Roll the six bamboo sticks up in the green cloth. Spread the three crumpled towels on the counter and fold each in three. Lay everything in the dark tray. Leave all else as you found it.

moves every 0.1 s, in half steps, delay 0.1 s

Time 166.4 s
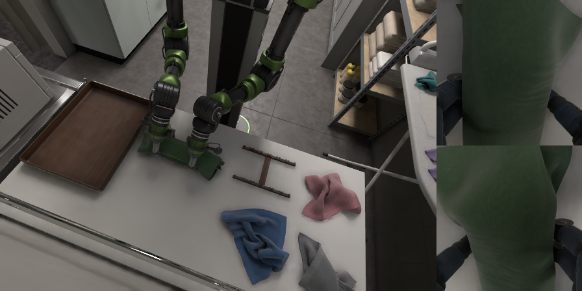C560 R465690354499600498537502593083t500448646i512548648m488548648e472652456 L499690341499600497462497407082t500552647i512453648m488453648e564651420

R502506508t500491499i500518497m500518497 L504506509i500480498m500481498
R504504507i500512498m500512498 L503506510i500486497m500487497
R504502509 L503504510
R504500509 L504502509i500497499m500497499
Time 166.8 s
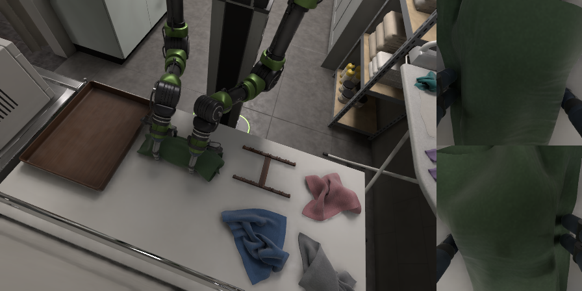C560 R466690355499600498537503593108t500440646i512565645m488565645e472652457 L499690342499600498462498407108t500560645i512434645m488434645e565652421

R503500510t500504501i500494502m500494502 L504500509t500495501i500504502m500505502
R503500510t500512502i500486503m500486503 L504500509t500491501i500510503m500511503
R504500509t500520501i500480503m500480503 L504500507498500501500t500487501i500513503m500514503
R504502507t500520500i500480502m500480502 L504502507i500512502
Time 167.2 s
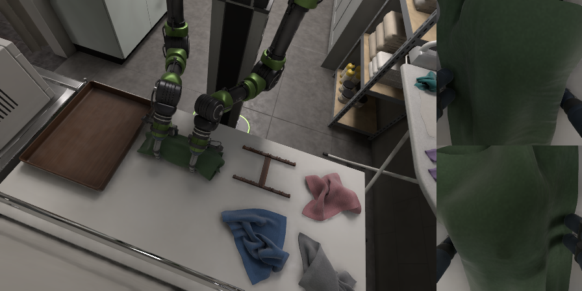C560 R466690356499600498538503593093t500449647i512558647m488558647e472652459 L500690343499600498462498407098t500553646i512438646m488438646e566652422

R503504505t500513499m500486501 L502504508t500494500
R502504506i500489499m500489499 L502504508i500507500m500507500
R502504506t500504499i500491499m500491499 L502504506m500505500
R502504506t500502499i500493499m500493499 L504504507t500500499i500504500
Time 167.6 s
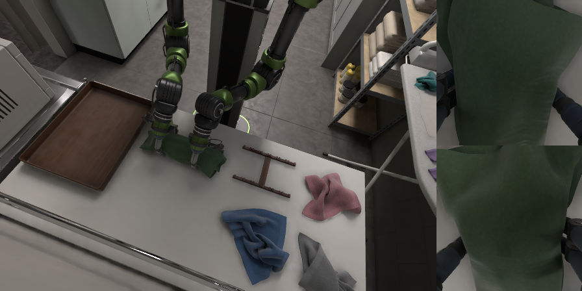C560 R467690357500600498537502593080t500454646i512551647m488551647e472653459 L501690345499600498462498407086t500548646i512445647m488445647e566652423

R502502508 L504504507i500503500m500503500
R502502508t500503499i500495500m500495500 L504504507
R502502508t500503500 L504504507t500499500i500502500m500502500
Rt500503500i500497500 L504504507t500498500i500502500m500502500
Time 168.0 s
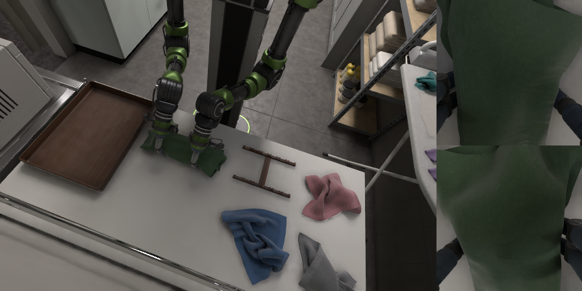C560 R467690358499600497537503593080t500452645i512549646m488550646e472653461 L501690345499600498462497407084t500549645i512447646m488447646e567652424

R502502506i500497501m500497501 L504504507
Rt500503500 Lm500502500
Rt500502500 Lt500498500i500501500
Ri500498500m500498500
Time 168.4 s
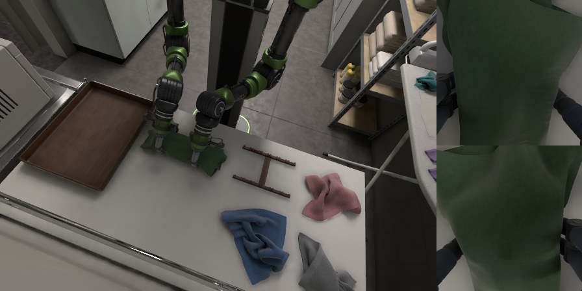C560 R467690359499600497537503593080t500452645i512549646m488549647e472653461 L501690346499600497462497407082t500548645i512449646m488449646e567652424

hold
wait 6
Rt500501501i500500501m500500501 L501504504t500499501i500500501m500500501
R502502501t500494501i500506501m500506501 Lt500506501i500494501m500494501
R503502503t500485501i500514501m500513501 L502504506t500515501i500488501m500487501
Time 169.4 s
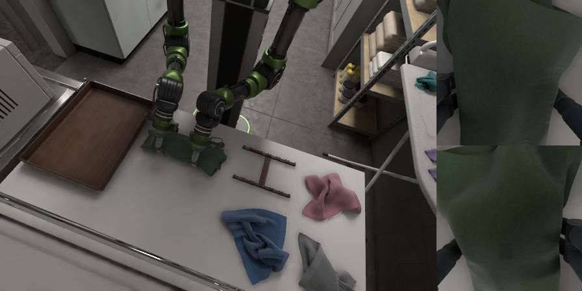C560 R467690359499600498537503593081t500451646i512549646m488550646e472653461 L501690346499600497462497407082t500549646i512449646m488450646e567652424

R503504505t500483500i500516500m500516500 L504504507t500518499i500485500m500485500
R502504508i500515499m500514499 L504504509t500513499i500487499m500486499
R503504510i500511499m500510499 L504504509i500491499m500491499
R504502509i500507499m500507499 L504504509i500494499m500494499
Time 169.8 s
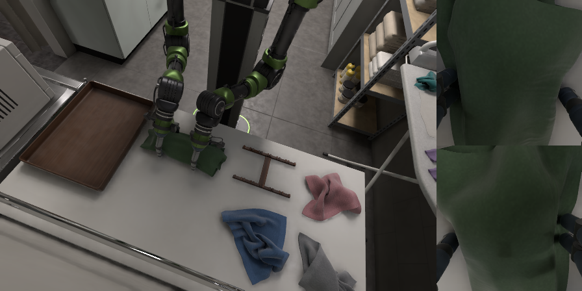C560 R468690360499600498537502593116t500434646i512567646m488567647e472653462 L502690347499600498462498407116t500566645i512433646m488433646e568652425

R504500507 L504502507t500501500
R504500507 L504502507m500499500
R502500508i500500499m500499500 L502502508i500500501
R504500507i500499500 L502502508i500501501m500501501
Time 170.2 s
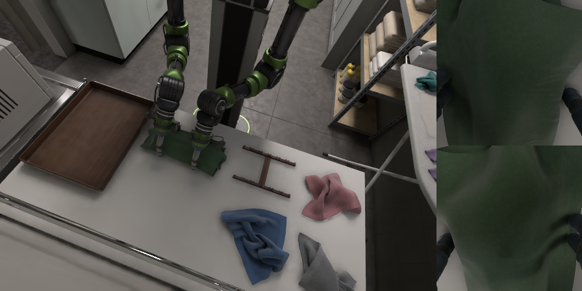C560 R468690361499600497537503593120t500433646i512570646m488571646e472653463 L502690348499600497462497407120t500567645i512430646m488430646e569653426

Ri500498500m500497500 L502502508i500503501m500502501
R503500505i500497501 L504502507m500503501
Ri500497501m500497500 Li500504500m500504501
R501500504i500497501
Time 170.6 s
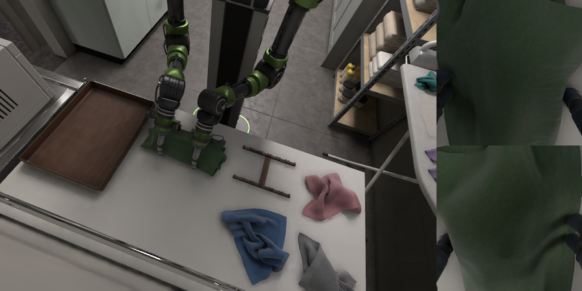C560 R469690362499600497537503593118t500433646i512568646m488568646e472653464 L502690349499600497462497407118t500567645i512432646m488431646e569653426

Ri500497501 Li500503500m500503501
Rm500498501 Lm500503501
Ri500497501 Li500502501
Lm500504501
hold
Ri500497501
Rt500495500i500502501m500503501 Lt500504500i500497501m500499501
Rt500492500i500507501m500508501 Lt500508500i500492501m500494501
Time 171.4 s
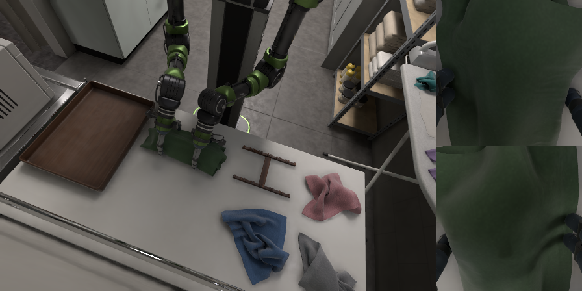C560 R469690362499600497537503593120t500431646i512568647m488568647e472653464 L502690349499600498462498407120t500569645i512432647m488432647e569653426

Ri500508500m500509500 Li500491500m500493501
Ri500506499m500507499 Li500493499m500494500
Ri500503499m500503499 Lm500497500
Li500499500
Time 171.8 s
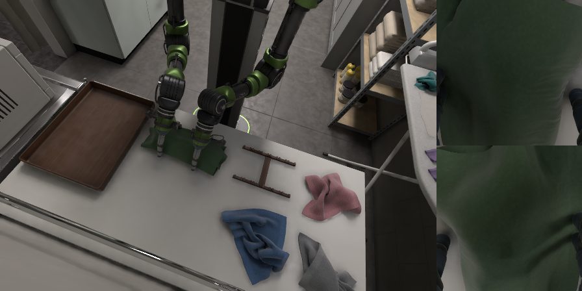C560 R469690362499600498537503593126t500425646i512576646m488577646e472653464 L502690349499600498462498407126t500575645i512424646m488423646e569653426

L501502504m500501500
R501498502497500503500m500499500 L501500504495500503500i500501501
R501496504495500503500i500499501 L501498504493500504500i500502501m500503501
R501494504491500504500m500498501 L501494504489500505500m500504501
R501490504485500506500i500498501m500498501 L502492506485500506500i500503500
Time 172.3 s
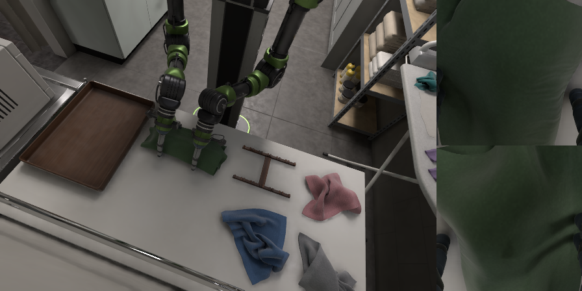C560 R469690362498600495537505593126t500425646i512576647m488577646e472653465 L503690349498600495462495408126t500575645i512423646m488423646e570653428

R502488506481500507500m500497501 L502490506481500507500i500504500m500505501
R504488507479500508500i500497500 L504488507479500508500m500504501
R504488509479500508500m500497501 L504488509478498510500i500503501
R505488511478500510500m500498501 L505488511476500510500i500502501
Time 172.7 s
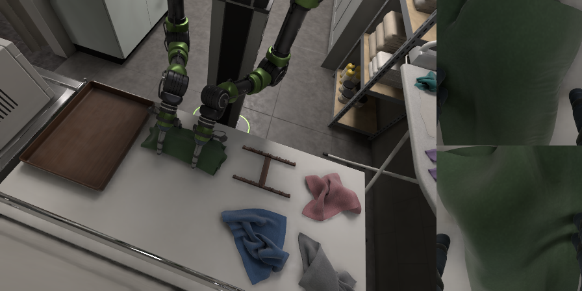C560 R469688363494599486537515592126t500425646i512574647m488575647e471653472 L503688350495599486463485408126t500575645i512426646m488426646e575653432

R506488513478500510500 L506488513476500510500m500502501
R506486515478500510500 L506488515477500508500
R507488517479500508500m500499500 L507490517479500508500
R507490517481500507500i500501500 L507492517481500507500m500500501
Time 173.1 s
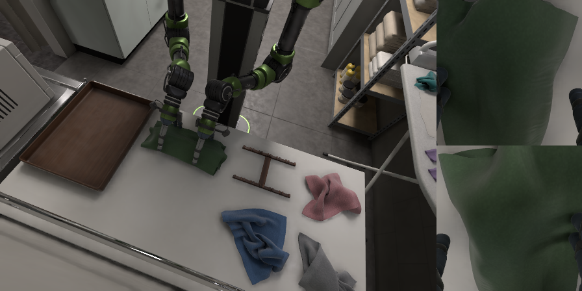C560 R470685365488595472536530588126t500425646i512573647m488572648e470652480 L504685352489595472464470412126t500575645i512428647m488429647e581653437

R507492517483500507500 L507494517484500508500i500499500m500499500
R507494517487498506500m500501499 L507494517485500506500m500498500
R507496517491500504500m500502499 L507496517489500505500m500496499
R506498515493500504500m500503499 L506498515490500503500i500499499
